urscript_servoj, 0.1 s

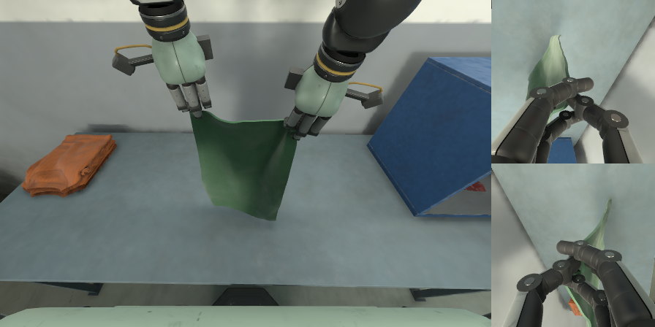R joints 153 34 -112 124 -68 33 13, 451 -114 448, 32 8 -94, -93 21 -30, 0, tips 0 1 140, 23 -10 139, 0 14 150, -23 -14 139. L joints 157 24 -118 110 -69 43 8, 477 107 481, 25 -1 -97, 93 27 24, 0, tips 0 0 142, 23 14 139, 0 -13 150, -23 12 139. Torso joints 755. Base. Head 0 48. Camera 133 0 680, 67 0 -75, 0 -100 0
servoj([2.6775, 0.5865, -1.9466, 2.1564, -1.1886, 0.5685, 0.2242]) # right
rq_move(255) # right
set_thumb([0.000, 0.001, 0.140]) # right
set_index([0.023, -0.010, 0.139]) # right
set_middle([0.000, 0.014, 0.150]) # right
set_ring([-0.023, -0.014, 0.139]) # right
servoj([2.7340, 0.4137, -2.0625, 1.9121, -1.2071, 0.7446, 0.1355]) # left
rq_move(255) # left
set_thumb([0.000, 0.000, 0.142]) # left
set_index([0.023, 0.014, 0.139]) # left
set_middle([0.000, -0.013, 0.150]) # left
set_ring([-0.023, 0.012, 0.139]) # left
set_torso([0.755])
set_base([0.000, 0.000, 0.0000])
set_head([0.0008, 0.8383])

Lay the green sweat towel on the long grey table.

servoj([2.6905, 0.5423, -1.9675, 2.0875, -1.2221, 0.6359, 0.0792]) # right
set_thumb([0.000, 0.018, 0.129]) # right
set_middle([0.000, -0.013, 0.138]) # right
servoj([2.7437, 0.4390, -2.0577, 1.9613, -1.1907, 0.7395, 0.0439]) # left
set_thumb([0.000, -0.020, 0.127]) # left
set_middle([0.000, 0.012, 0.138]) # left
set_base([0.000, 0.000, 0.0002])
set_head([-0.0009, 0.8365])
